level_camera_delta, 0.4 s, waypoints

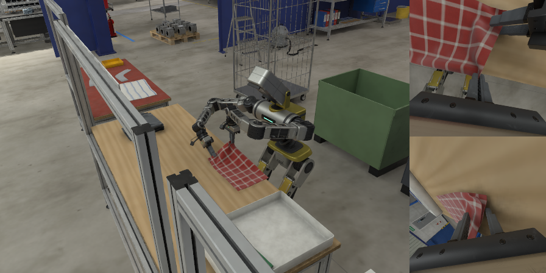R -12 1145 1686, 44 71 -55, -20 68 71, 36. L 108 1062 1719, 0 100 0, -49 0 87, 3. Base. Camera 1977, -3 51 86, 100 6 0

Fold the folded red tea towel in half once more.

R502500499507505484500 L500500500500500500502 B500500500
